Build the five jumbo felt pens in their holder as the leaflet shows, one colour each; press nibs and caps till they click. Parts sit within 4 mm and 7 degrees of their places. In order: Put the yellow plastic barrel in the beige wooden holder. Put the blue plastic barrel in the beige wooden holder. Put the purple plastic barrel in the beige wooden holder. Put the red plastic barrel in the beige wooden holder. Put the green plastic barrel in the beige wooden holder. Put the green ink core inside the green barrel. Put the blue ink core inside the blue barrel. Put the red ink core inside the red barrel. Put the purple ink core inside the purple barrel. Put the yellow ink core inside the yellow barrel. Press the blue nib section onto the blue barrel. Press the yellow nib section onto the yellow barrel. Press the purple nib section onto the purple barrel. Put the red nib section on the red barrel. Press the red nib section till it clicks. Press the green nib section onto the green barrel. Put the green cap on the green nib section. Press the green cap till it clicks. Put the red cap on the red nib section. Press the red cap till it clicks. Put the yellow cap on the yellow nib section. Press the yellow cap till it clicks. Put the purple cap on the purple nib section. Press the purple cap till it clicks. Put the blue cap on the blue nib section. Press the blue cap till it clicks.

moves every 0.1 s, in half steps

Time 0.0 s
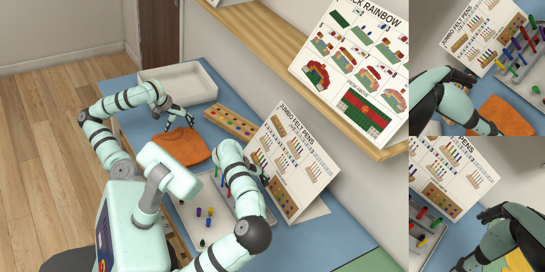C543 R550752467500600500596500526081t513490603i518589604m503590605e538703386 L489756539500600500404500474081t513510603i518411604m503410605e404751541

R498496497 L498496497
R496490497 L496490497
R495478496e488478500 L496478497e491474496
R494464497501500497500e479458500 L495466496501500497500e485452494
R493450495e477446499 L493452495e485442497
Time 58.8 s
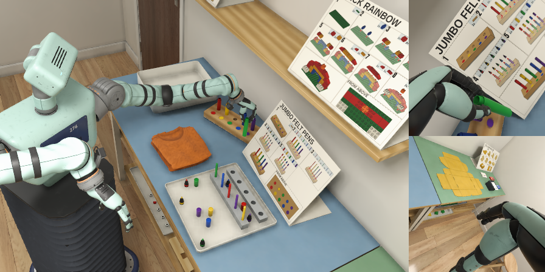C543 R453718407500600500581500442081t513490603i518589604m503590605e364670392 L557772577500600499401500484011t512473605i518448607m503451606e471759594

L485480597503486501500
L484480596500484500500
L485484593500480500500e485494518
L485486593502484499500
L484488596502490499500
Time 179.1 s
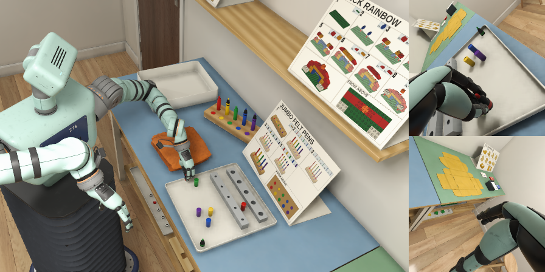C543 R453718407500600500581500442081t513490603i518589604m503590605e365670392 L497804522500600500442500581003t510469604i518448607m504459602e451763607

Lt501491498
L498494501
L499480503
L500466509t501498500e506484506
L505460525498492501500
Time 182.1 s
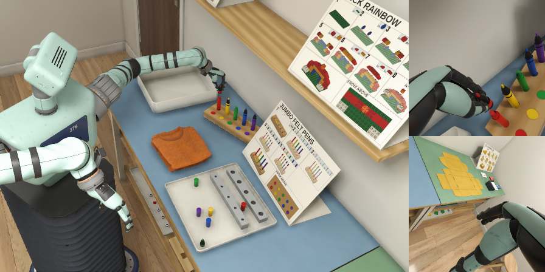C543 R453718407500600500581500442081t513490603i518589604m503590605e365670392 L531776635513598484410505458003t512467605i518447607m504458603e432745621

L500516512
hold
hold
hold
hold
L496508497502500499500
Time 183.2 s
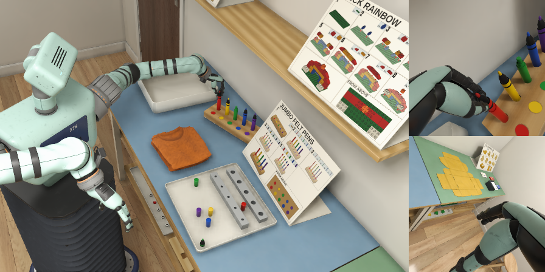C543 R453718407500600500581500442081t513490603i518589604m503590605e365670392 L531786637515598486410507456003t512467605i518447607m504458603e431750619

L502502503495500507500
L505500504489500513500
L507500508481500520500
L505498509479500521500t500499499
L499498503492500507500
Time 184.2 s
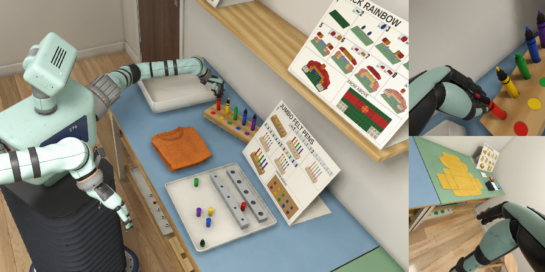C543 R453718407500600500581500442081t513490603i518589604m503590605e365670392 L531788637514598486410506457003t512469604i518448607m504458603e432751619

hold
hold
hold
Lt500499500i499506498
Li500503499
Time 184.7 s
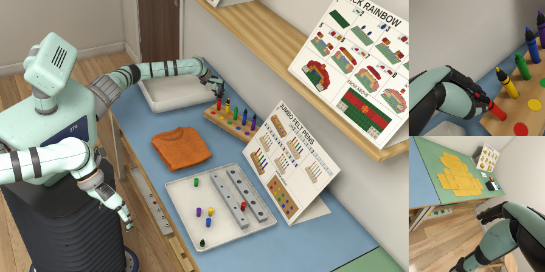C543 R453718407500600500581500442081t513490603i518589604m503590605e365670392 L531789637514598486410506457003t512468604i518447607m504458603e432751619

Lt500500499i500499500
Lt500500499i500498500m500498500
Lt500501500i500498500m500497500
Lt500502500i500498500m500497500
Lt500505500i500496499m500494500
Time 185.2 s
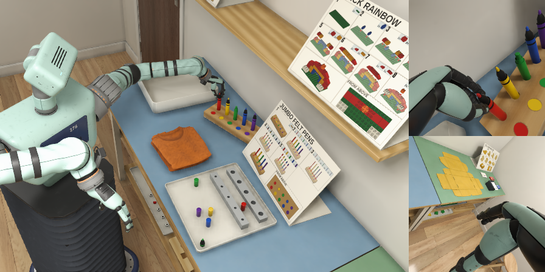C543 R453718407500600500581500442081t513490603i518589604m503590605e365670392 L531789637514598486410506457008t511470604i519444607m504455603e432751619

Lt501510500i499493499m500488502
Lt501512500i499492498m500485502
Li499495499m500488502
Li500499499m500493501
hold
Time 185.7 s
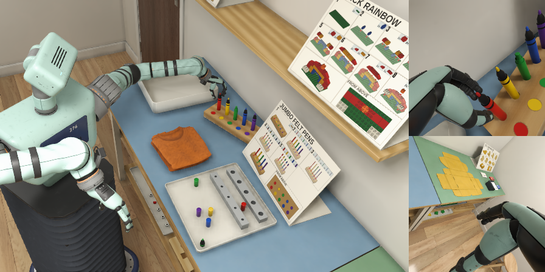C543 R453718407500600500581500442081t513490603i518589604m503590605e365670392 L531789637514598486410506457031t512482604i518437605m503440605e432751619

hold
Lm500499500
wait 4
L497494499
L497486499
L497476499
L497466499
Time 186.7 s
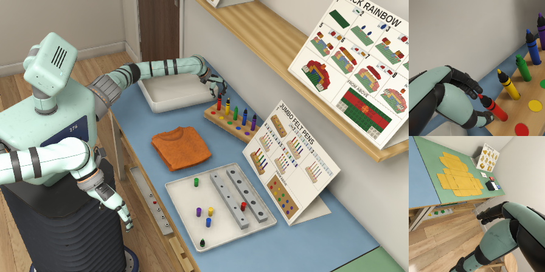C543 R453718407500600500581500442081t513490603i518589604m503590605e365670392 L531786637514598486410506457033t512483604i518438605m503438605e431750620

L499462498503500501500
L501468497506500506500
L502476499510500510500
L502482499514500513500
L501484497515500515500
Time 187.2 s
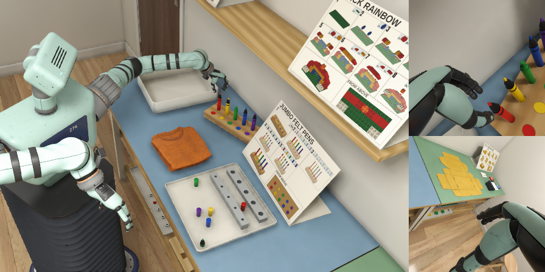C543 R453718407500600500581500442081t513490603i518589604m503590605e365670392 L532780637507600493410503457033t512483604i518438605m503438605e434743621

L501486497511500512500
L499488498509500509500
hold
L497494499
hold
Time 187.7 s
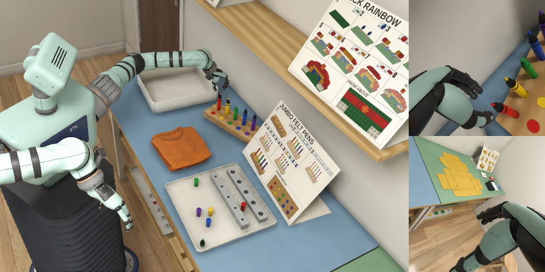C543 R453718407500600500581500442081t513490603i518589604m503590605e365670392 L532778637500600500410500457033t512483604i518438605m503438605e437739622

hold
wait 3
L496496497
hold
hold
L500506500
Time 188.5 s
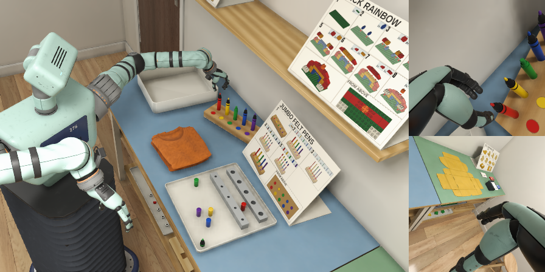C543 R453718407500600500581500442081t513490603i518589604m503590605e365670392 L532778637500600500410500457033t512483604i518438605m503438605e437739622

L503518501
L500522500
L499522498
L497522499
L497522499
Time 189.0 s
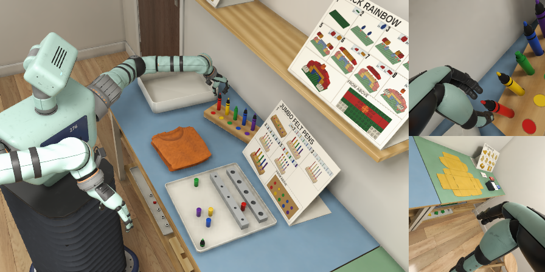C543 R453718407500600500581500442081t513490603i518589604m503590605e365670392 L533785637500600500410500457033t512483604i518438605m503438605e437742621

L497520499
L498516501
L498508501
hold
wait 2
Lt501493501i501504501m500504501
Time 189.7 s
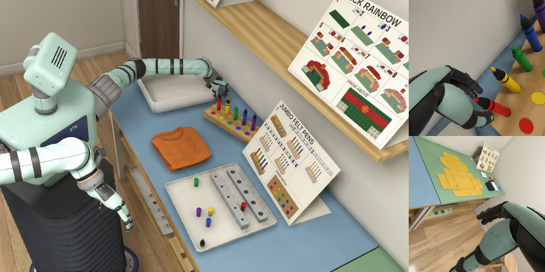C543 R453718407500600500581500442081t513490603i518589604m503590605e365670392 L533789637500600500410500457033t512483604i518438605m503438605e438744620

Lt500494501m499504501
Lt500494501m499504501
Lt501492500i500504501m500504501
Lt501491499i500504500m500505500
Lt501491499i500504500m500505500
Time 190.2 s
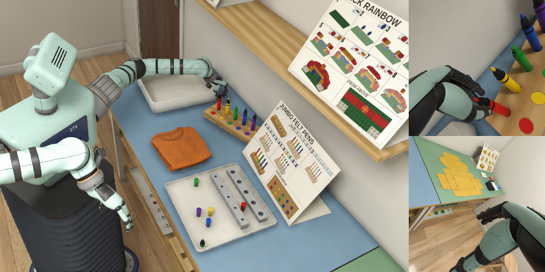C543 R453718407500600500581500442081t513490603i518589604m503590605e365670392 L533789637500600500410500457019t513474605i519442607m503443607e438744620

Li500505500m500506499
Li500505500m501506499
Lt500495499m501506498
Lt500493498i499507498m501506498
Lt500490497m500507498
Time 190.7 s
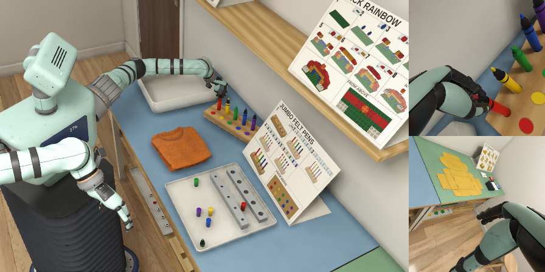C543 R453718407500600500581500442081t513490603i518589604m503590605e365670392 L533789637500600500410500457007t513469605i519447607m504451605e438744620

Lt500488496m500506498
Lt500487496
L497500499t500487496m500503499
L497506499
L497508499
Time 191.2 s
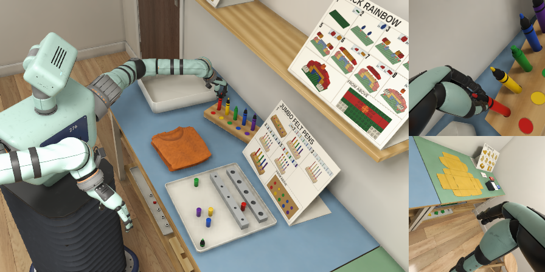C543 R453718407500600500581500442081t513490603i518589604m503590605e365670392 L533789637500600500410500457004t513466604i519445607m503453605e438744620

L497512499
L498516501
L499518503t499501500
Lt498501500m500501500
Lt498501499m500501500
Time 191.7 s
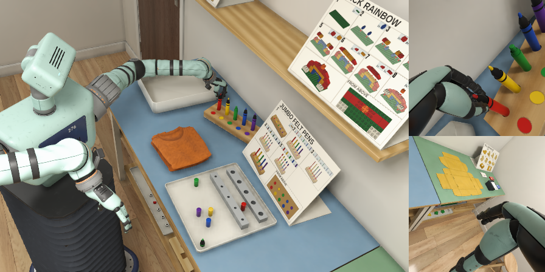C543 R453718407500600500581500442081t513490603i518589604m503590605e365670392 L532790637501600500410501457006t511470605i519447606m503456604e438745620

L499506503t499497499m500499501
L498488501t501493498
L496478500t503488497
L496474497
L496482497
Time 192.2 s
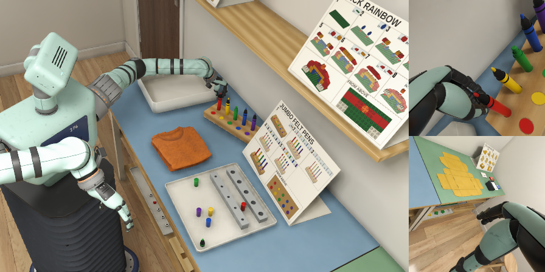C543 R453718407500600500581500442081t513490603i518589604m503590605e365670392 L533789637500600500410500457006t510470605i519447606m503455605e437744620

hold
hold
hold
hold
hold
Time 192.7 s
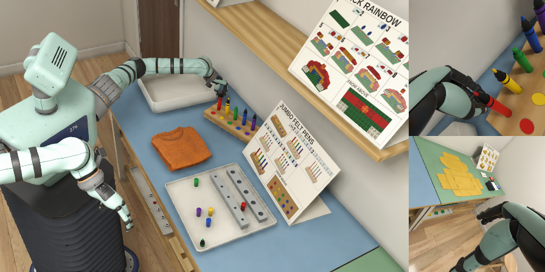C543 R453718407500600500581500442081t513490603i518589604m503590605e365670392 L533788637500600500410500457005t510468604i519446607m503455605e438743620

L496500500t501499500i500503499
L497506499t500501500i500501500
L497504499i500499500m500499500
L497500499t500501500i500498500m500498500
Lt500501500i500498500m500497500
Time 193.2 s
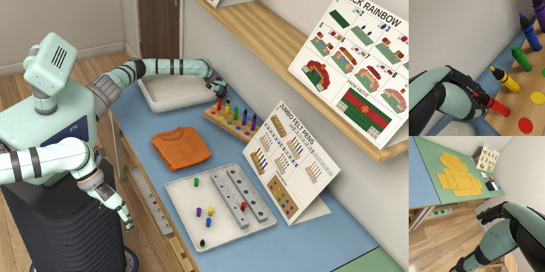C543 R453718407500600500581500442081t513490603i518589604m503590605e365670392 L533789637500600500410500457009t509470605i519444607m503454605e438744620

L497492499t500502500i500497500m500496500
L497478499t501508500i499494499m500490500
L497460499t502508500i499497499
L499440489t503506500i499500499
L501432470i500502499
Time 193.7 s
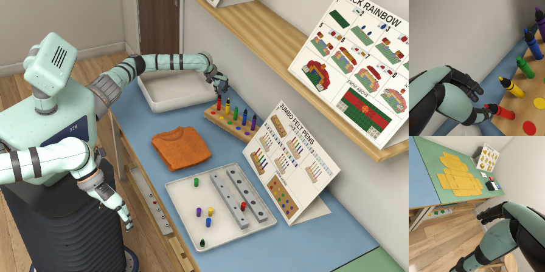C543 R453718407500600500581500442081t513490603i518589604m503590605e365670392 L533780635500600500410500457023t512478605i518441606m503444605e437740621

L505456438500506500500i500502500
L511486409500512500500
L513502396500512500500i500501500
L513506395498512501500
L511508396498512501500
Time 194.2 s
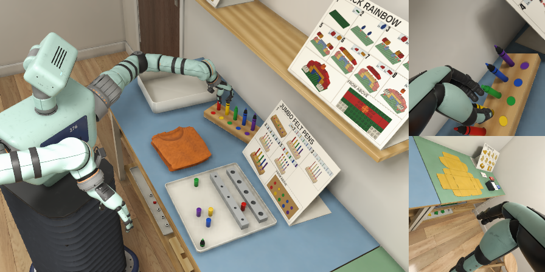C543 R453718407500600500581500442081t513490603i518589604m503590605e365670392 L536778609500600500406500466023t512478605i518443605m503443605e441737621

L511506396500512500500
L508506395500512500500
L505506394497512499500
L504506395497512499500
L501506394498512501500
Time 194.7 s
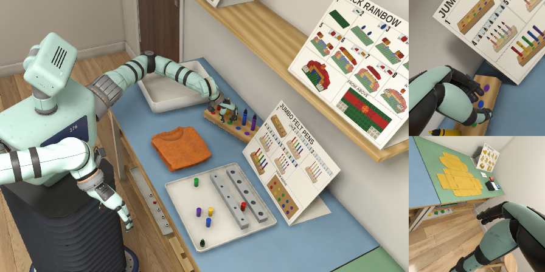C543 R453718407500600500581500442081t513490603i518589604m503590605e365670392 L539781580500600501403500477023t512478605i518443605m503443605e452733617

L496506395498512501500e552488474
L496506395497512499500
L496506395497512499500
L495506395500512500500
L492506395500512500500
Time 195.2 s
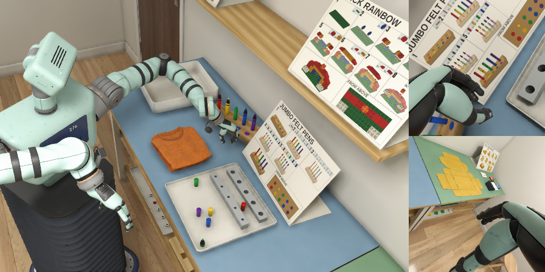C543 R453718407500600500581500442081t513490603i518589604m503590605e365670392 L538784551500600501401500487023t512478605i518443605m503443605e468730608

L490506396497512499500e549548452
L487506395497512499500e544564448
L484506392497512499500
L480506394498512501500
L479506395498512501500
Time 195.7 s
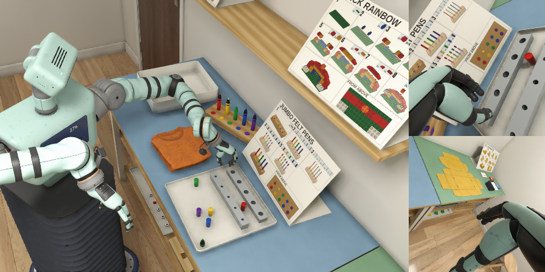C543 R453718407500600500581500442081t513490603i518589604m503590605e365670392 L534787521500600501400500498023t512478605i518443605m503443605e481744592

L477506396499512498500
L477508396499512498500
L475508397498512501500
L472506399498512501500
L470506400499512498500
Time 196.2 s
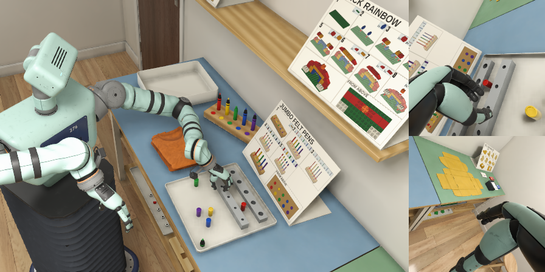C543 R453718407500600500581500442081t513490603i518589604m503590605e365670392 L528790492500600500400500510023t512478605i518443605m503443605e489756570

L467506399499512498500
L464506401498510501500
L462506402498510501500
L462508402499514498500
L464512406499514498500
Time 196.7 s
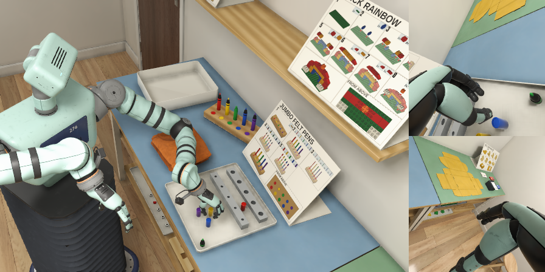C543 R453718407500600500581500442081t513490603i518589604m503590605e364670392 L518793464500600501402500521023t512478605i518443605m503443605e490762545

L468524417498510501500
L475538434498506501500
L484542463
L493536488
L498520501
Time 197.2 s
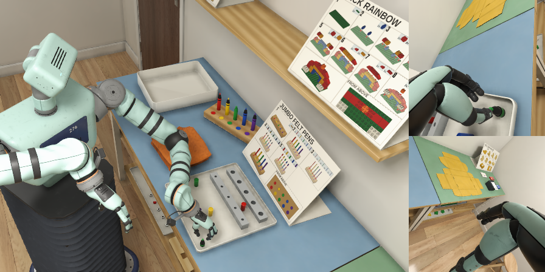C543 R453718407500600500581500442081t513490603i518589604m503590605e364670392 L514803452500600501403499525023t512478605i518443605m503443605e486766532

hold
hold
hold
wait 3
L500498504
hold
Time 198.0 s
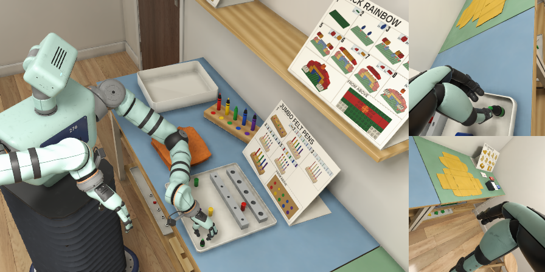C543 R453718407500600500581500442081t513490603i518589604m503590605e364670392 L514803452500600500403500525023t512478605i518443605m503443605e486766533

hold
hold
L497506502
L496518505
L496526505
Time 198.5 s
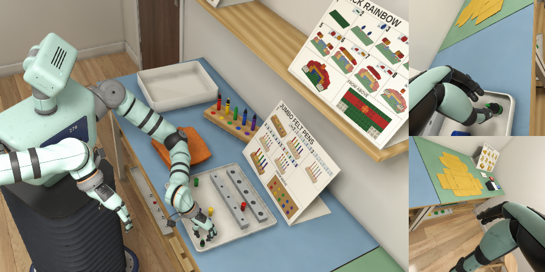C543 R453718407500600500581500442081t513490603i518589604m503590605e364670392 L514807453500600500403500525023t512478605i518443605m503443605e486767533

L496530505
L497528502
L498522501e500500500
L499512503
hold
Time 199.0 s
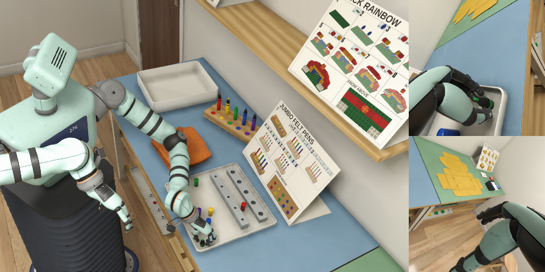C543 R453718407500600500581500442081t513490603i518589604m503590605e364670392 L514813453500600500403500525023t512478605i518443605m503443605e485768534

L498496501
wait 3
Lt500494500i500504500m500504500
hold
Lt500493500i500504500m500504500
Lt501493500i500504500m500504501
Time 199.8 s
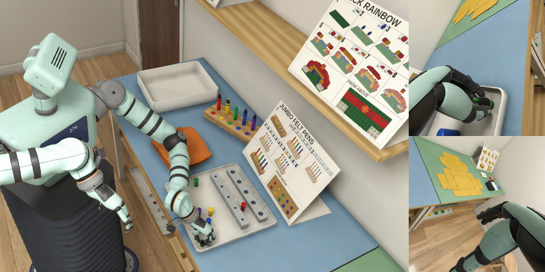C543 R453718407500600500581500442081t513490603i518589604m503590605e364670392 L514813453500600500403500525014t513473605i518446605m503447605e485768534

Lt501494500i500504500m500504500
Lt501495500i500504500m500505500
Lt501492498m500506499
Lt501490498i500504500m501506499
Lt500491498m501507498
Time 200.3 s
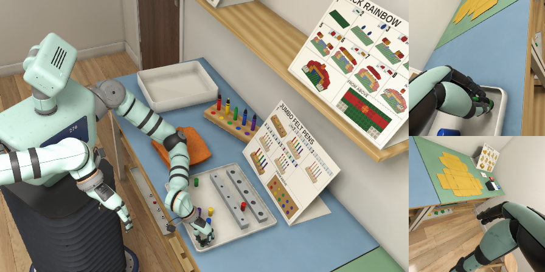C543 R453718407500600500581500442081t513490603i518589604m503590605e364670392 L514813453500600500403500525007t513469605i518448606m503451606e485768534

Lt499491497i500505499
Lt498494498i500506499
Lt497495498
L498496501
L498486501
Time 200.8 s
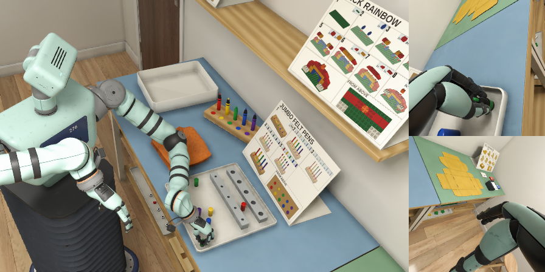C543 R453718407500600500581500442081t513490603i518589604m503590605e364670392 L514813453500600500403500525007t511471606i519450607m504452606e485768534

L498470501
L499452503t500492498
L499444503t501491497
L498450501t501490497
L498462501t501489496
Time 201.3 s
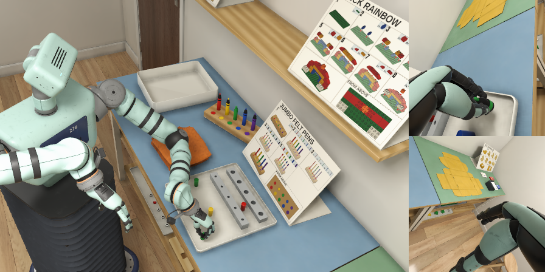C543 R453718407500600500581500442081t513490603i518589604m503590605e364670392 L514803453500600500403500525006t511471605i519451607m504453606e486766534

L498478501t502486496
Lt502486495
hold
hold
L498482505
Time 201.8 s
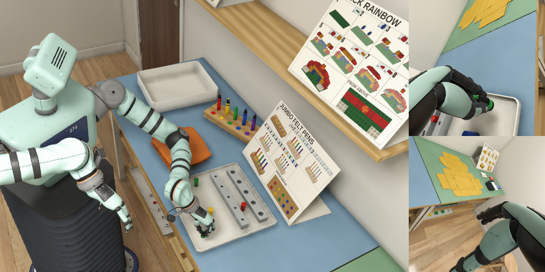C543 R453718407500600500581500442081t513490603i518589604m503590605e364670392 L514799453500600500403500525005t512468604i520448607m504452606e487765533

L501466513
L507460537499498498500e514486529
L513458564499494498500e515486551
L517458584499490498500e511488565
L520460594501490497500e508486573
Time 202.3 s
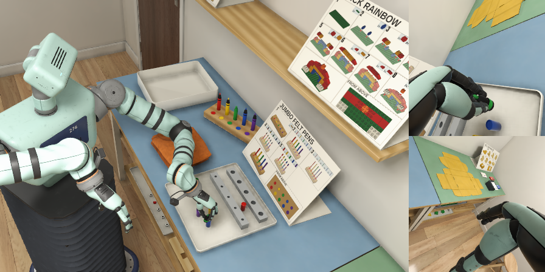C543 R453718407500600500581500442081t513490603i518589604m503590605e364670392 L516789466501600499402501521005t512468604i520448607m504452606e490762544

L519462597502490499500e507480578
L519462597502488499500
L520462599501488497500
L520464599499490498500
L521468600500490500500
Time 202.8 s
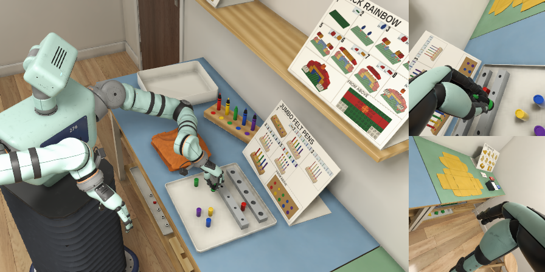C543 R453718407500600500581500442081t513490603i518589604m503590605e364670392 L522780492503600498401503511005t512468604i520448607m504452606e490755568

L520472601502488499500
L520474601502488499500
L521476600501488497500
L521476600501490497500e460460577
L520476601502490499500e456460570
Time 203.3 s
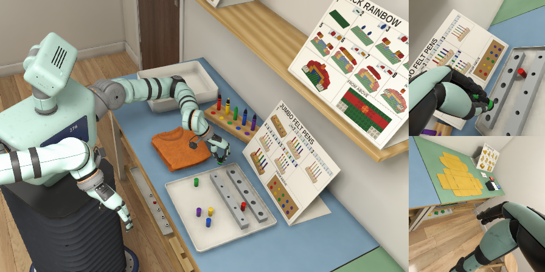C543 R453718407500600500581500442081t513490603i518589604m503590605e364670392 L528774518505600499400505502005t512468604i520448607m504452606e481743592

L520480601501488497500e452464566
L520484601501488497500e448476559
L521488603501488497500e447492548
L520490601501488497500e450508537
L521494603502488499500e451520532
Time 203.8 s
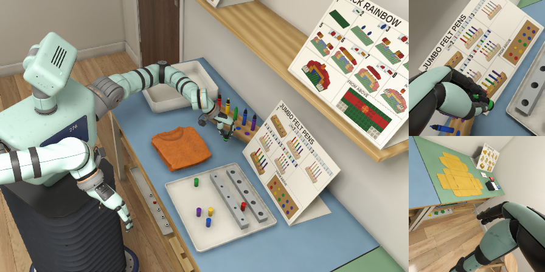C543 R453718407500600500581500442081t513490603i518589604m503590605e365670392 L535769549507600498401507490005t512468604i520448607m504452606e466739608

L521496603502488499500
L520496601501488497500
L520500601501488497500
L520502601501488497500
L521506603503488496500
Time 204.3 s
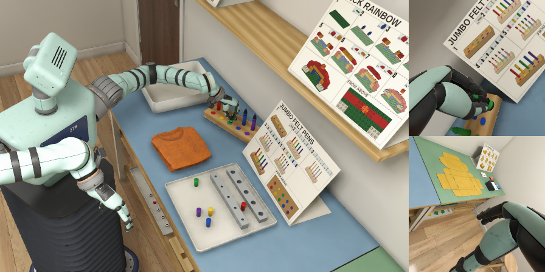C543 R453718407500600500581500442081t513490603i518589604m503590605e365670392 L542769577509600499402508480005t512468604i520448607m504452606e454745613

L520510601503488496500
L520512601501488497500
L520514601501488497500
L518516598501488497500
L516518592501488497500
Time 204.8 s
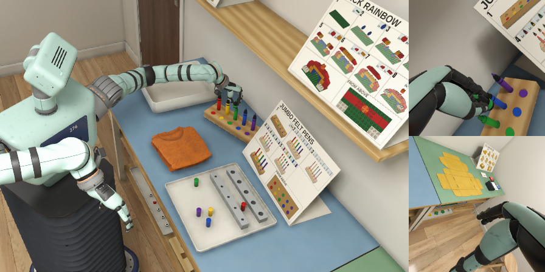C543 R453718407500600500581500442081t513490603i518589604m503590605e365670392 L548773606511599500405510470005t512467604i520448607m504452606e450749614

L515520581501490497500
L510524556
L505526529500496500500
L500518512
hold
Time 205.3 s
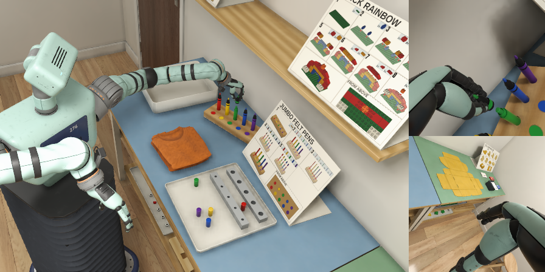C543 R453718407500600500581500442081t513490603i518589604m503590605e365670392 L551779619511599500407511465005t512467604i520448607m504452606e451751613

L496498497502500499500
L497496499
L497498499
L496508497501500497500
L494520497502500495500
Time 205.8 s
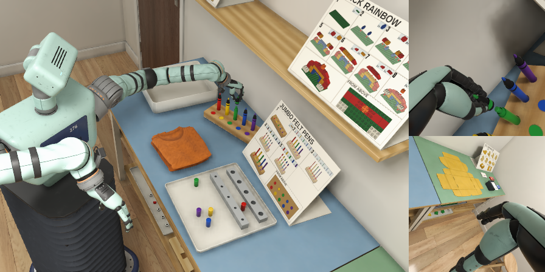C543 R453718407500600500581500442081t513490603i518589604m503590605e365670392 L551780619513599501407512465005t512467604i520448607m504452606e450752613

L494524497501500493500
L494524497502500495500
L496516497501500497500
L499506503
L501502506493500504500
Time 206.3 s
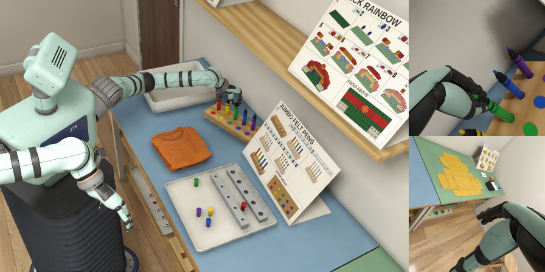C543 R453718407500600500581500442081t513490603i518589604m503590605e365670392 L550786619516599502408516465005t512467604i520448607m504452606e448756612

L504500507486500512500
L507498508480500518500
L504498507478500519500
L498498501492500507500
L494498497511500491500
